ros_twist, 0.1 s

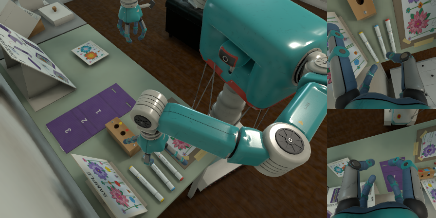R 412 -262 232, 1 1 -100, 70 71 1, 44, tips 0 -29 123, 29 0 123, 0 29 123, -29 0 123. L 551 181 140, -3 5 -100, -78 -63 -1, 32, tips 0 23 123, 96 0 109, 0 -23 123, -95 0 110. Base. Camera 679 428 740, -31 -51 -80, -87 49 3

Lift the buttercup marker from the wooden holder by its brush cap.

right_twist: {linear: {x: 0.000, y: 0.000, z: 0.000}, angular: {x: 0.00, y: 0.00, z: 0.00}}
right_gripper: {position: 0.044}
right_thumb: {thumb_x: 0.000, thumb_y: 0.000, thumb_z: 0.000}
right_index: {index_x: 0.000, index_y: 0.000, index_z: 0.000}
right_middle: {middle_x: 0.000, middle_y: 0.000, middle_z: 0.000}
right_ring: {ring_x: 0.000, ring_y: 0.000, ring_z: 0.000}
left_twist: {linear: {x: 0.145, y: -0.067, z: -0.096}, angular: {x: 0.03, y: 0.06, z: -0.87}}
left_gripper: {position: 0.032}
left_thumb: {thumb_x: 0.000, thumb_y: 0.000, thumb_z: 0.000}
left_index: {index_x: 0.000, index_y: 0.000, index_z: 0.000}
left_middle: {middle_x: 0.000, middle_y: 0.000, middle_z: 0.000}
left_ring: {ring_x: 0.000, ring_y: 0.000, ring_z: 0.000}
cmd_vel: {linear: {x: 0.000, y: 0.000}, angular: {z: 0.00}}
